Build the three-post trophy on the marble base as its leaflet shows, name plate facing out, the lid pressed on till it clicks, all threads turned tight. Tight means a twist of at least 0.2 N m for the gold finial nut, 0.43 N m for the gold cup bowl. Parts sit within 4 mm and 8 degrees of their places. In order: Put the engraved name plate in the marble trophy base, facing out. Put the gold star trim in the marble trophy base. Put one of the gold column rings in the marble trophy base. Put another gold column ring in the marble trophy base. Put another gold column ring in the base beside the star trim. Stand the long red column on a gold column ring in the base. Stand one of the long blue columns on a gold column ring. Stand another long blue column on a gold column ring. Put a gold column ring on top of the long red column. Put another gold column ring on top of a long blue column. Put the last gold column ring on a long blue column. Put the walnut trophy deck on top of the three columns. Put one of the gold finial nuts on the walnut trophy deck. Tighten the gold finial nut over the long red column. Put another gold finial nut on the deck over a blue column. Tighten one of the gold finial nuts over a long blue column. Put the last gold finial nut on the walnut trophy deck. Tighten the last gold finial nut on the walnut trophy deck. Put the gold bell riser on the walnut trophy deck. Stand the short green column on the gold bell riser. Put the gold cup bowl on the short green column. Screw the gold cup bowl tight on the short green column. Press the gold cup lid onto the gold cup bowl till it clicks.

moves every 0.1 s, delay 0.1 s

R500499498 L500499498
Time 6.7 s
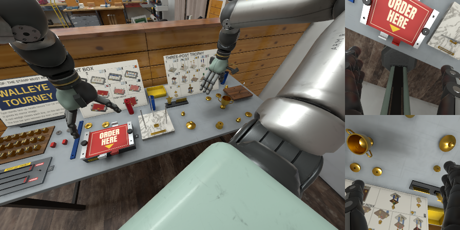C549 R557591388501600501423501437126t500425645i523574647m500574647r477574647e591502323 L433579316500600500578500563126t500576645i523426647m500426647r477426647e407494245

R500497498 L500497498
R500492498e498494502 L500493498e501494502
R500485499e499487502 L500487498e501487502
R500480498e498481502 L500481498e501482502
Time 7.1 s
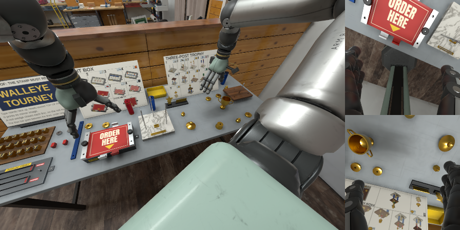C549 R557591388501600500423501437126t500425645i523574647m500574647r477574647e591502323 L433579316500600500578500563126t500576645i523426647m500426647r477426647e407494245

R500476498e497478501 L500476498e502480502
R500474498e497478501 L500474499e503479501
R500476498e498479501 L500476499e502479501
R500479498e498480502 L500479498e501480502
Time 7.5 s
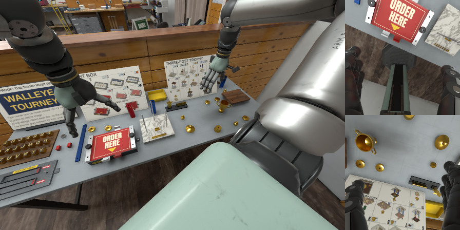C549 R557589388501600500423501437126t500425645i523574647m500574647r477574647e591501323 L433577316500600500578500563126t500576645i523426647m500426647r477426647e408493245

R500479499e498481503 L500480498e501481502
R500479499e498481502 L499480498e501481502
R500479498e498480502 L499479498e501481502
R500479498e498480502 L500480498e501481502
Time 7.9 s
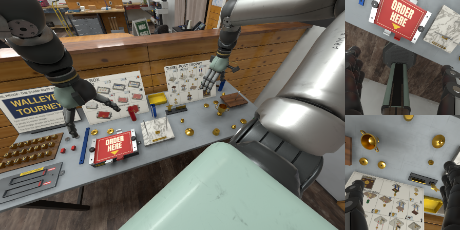C549 R557590388501600500423501437126t500425645i523574647m500574647r477574647e591502323 L433577316500600500578500563126t500576645i523426647m500426647r477426647e407494244

R500479498e499481502 L500481498e501481502
R500479498e499481502 L500480498e501481502
R499479498e498480502 L500479499e501481502
R499479498e498480502 L500479499e501480502
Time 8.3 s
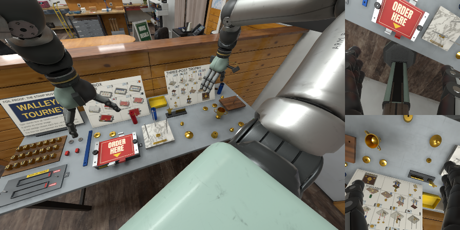C549 R557589388501600500423501437126t500425645i523574647m500574647r477574647e591501323 L433578316500600500578500563126t500576645i523426647m500426647r477426647e407493245

R500480498e499481503 L500481498e501481503
R500485498e500483504 L500485498e499483503
R500491498e499490503 L500492498e499490503
hold
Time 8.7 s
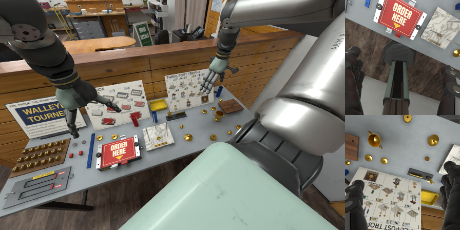C549 R557591388501600500423501437126t500425645i523574647m500574647r477574647e591503323 L433579316500600500578500563126t500576645i523426647m500426647r477426647e407495245

hold
hold
hold
hold
R500499498
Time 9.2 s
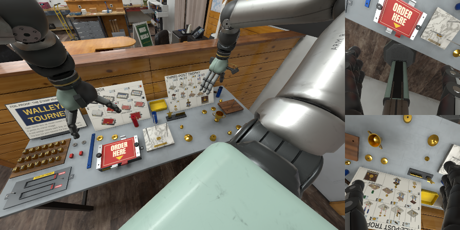C549 R557591388501600500423501437126t500425645i523574647m500574647r477574647e591502323 L433579316500600500578500563126t500576645i523426647m500426647r477426647e407494245

R502500498500501500500
R504500498500503500500
R507501498501506501500
R510503498501508502500
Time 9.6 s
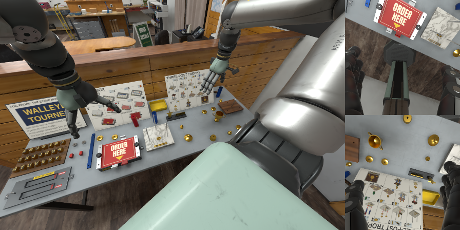C549 R559592388500600501420500441126t500425645i523574647m500574647r477574647e593503322 L433579316500600500578500563126t500576645i523426647m500426647r477426647e407494245

R513504497500509502500
R515506496500511502500e508506497
R516508496500514502500
R516510496500515502500
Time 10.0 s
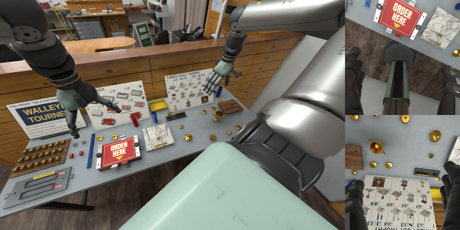C549 R565595387497600501411497455126t500425645i523574647m500574647r477574647e598507320 L433579316500600500578500563126t500576645i523426647m500426647r477426647e407494245

R517513495499517502500
R517516493498518503500
R515519492498519504500
R513522492498519504500 L500499498
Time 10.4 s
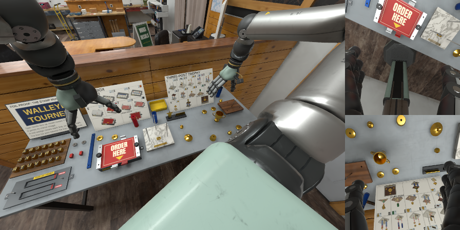C549 R572601386492600500403493478126t500425645i523574647m500574647r477574647e603512318 L433579316500600500578500563126t500576645i523426647m500426647r477426647e407494245

R510525491497520503500e514525499
R507526490496520503500e513528501
R503529490495520504500e512530502
R498531490495520504500e509529503
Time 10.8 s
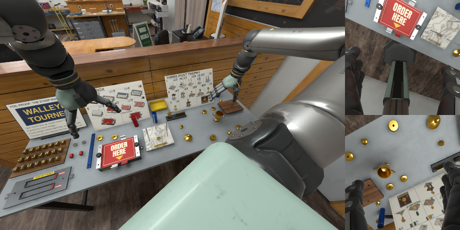C549 R576615382485599498402486513126t500425645i523574647m500574647r477574647e611525317 L433579316500600500578500563126t500576645i523426647m500426647r477426647e407494245

R493532490494520503500e506530506
R489531490493519502500e504531508
R485531490493518502500e502531509
R482530491494517501500e498527510
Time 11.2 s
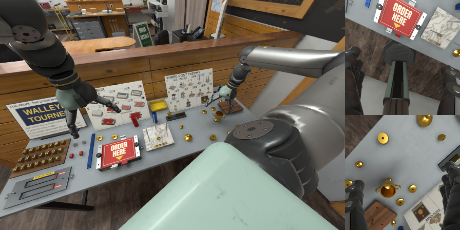C549 R571630378479598493411484543126t500425645i523574647m500574647r477574647e614538319 L433579316500600500578500563126t500576645i523426647m500426647r477426647e407494245

R478528492494517501500e495528512
R475526493493516500500e493527515
R474522495494514499500e489522517
R474521495495513498500e488520517
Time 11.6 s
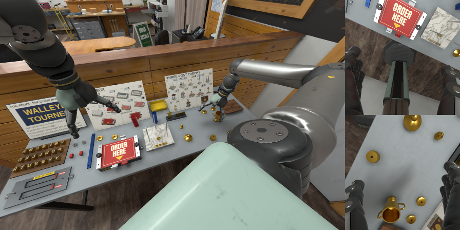C549 R561642376477597488424490564126t500425645i523574647m500574647r477574647e611548324 L433579316500600500578500563126t500576645i523426647m500426647r477426647e407494245

R473517497496513497500e487516516
R474513498496512496500
R476511499497511496500
R477508502499511495500
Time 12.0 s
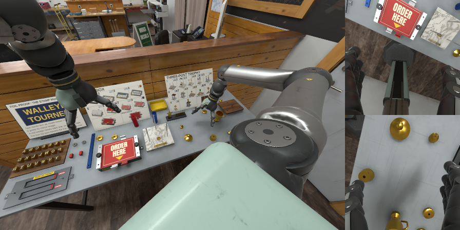C549 R549649376480597486437498578126t500425645i523574647m500574647r477574647e605554331 L433579316500600500578500563126t500576645i523426647m500426647r477426647e407494245

R480504503499510495500e484506516
R481502504500509495500e482499516 Le501500503
R484500506501509494500e483496516
R485497508502510493500e482495516
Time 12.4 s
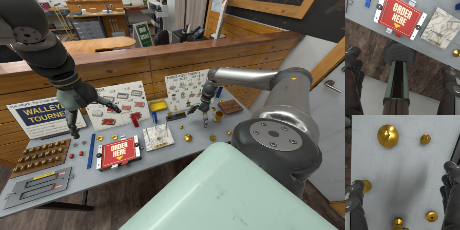C549 R543652377484598487447503585126t500425645i523574647m500574647r477574647e601555336 L433580316500600500578500563126t500576645i523426647m500426647r477426647e407494245

R487495509503510493500e483493515
R491496508503508494500e486492512
R494495508503507495500e486492509
R496493508504506496500e490492507
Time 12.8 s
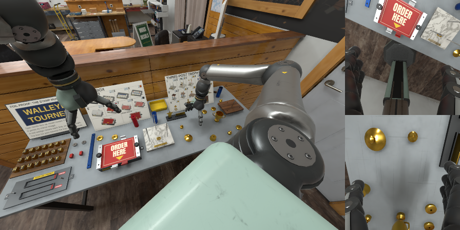C549 R538650383493600493461504592126t500425645i523574647m500574647r477574647e593551342 L433579316500600500578500563126t500576645i523426647m500426647r477426647e407494245

R497493507504506496500e490491506
R498494506503505496500e489493507
R498494505503504497500e491494505
R499494504502504498500e493494504
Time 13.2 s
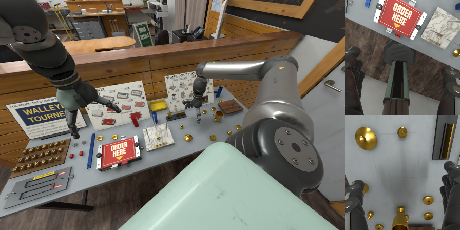C549 R537648386498600497468502595126t500425645i523574647m500574647r477574647e590549344 L433579316500600500578500563126t500576645i523426647m500426647r477426647e407494245

R500495503502503498500
R500497501
R500498500
hold
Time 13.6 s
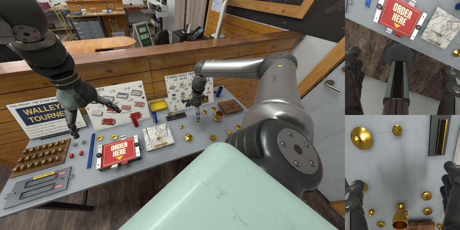C549 R537647388500600500471500596126t500425645i523574647m500574647r477574647e589547345 L433579316500600500578500563126t500576645i523426647m500426647r477426647e407494245

hold
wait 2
R499498498500501500500
R499497497
R500498497
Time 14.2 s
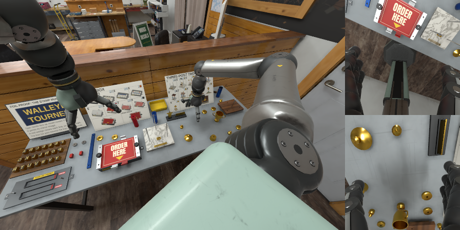C549 R537646387500600499472500596126t500425645i523574647m500574647r477574647e589547345 L433579316500600500578500563126t500576645i523426647m500426647r477426647e407494245

hold
hold
R494506504501500500500t500501500i500499500m500499500r500499500 L489505491
R487514511503499500500t500505500i500495500m500495500r500495500 L477512482
R478522519504499501500t500508500i500492500m500492500r500492500 L463518474
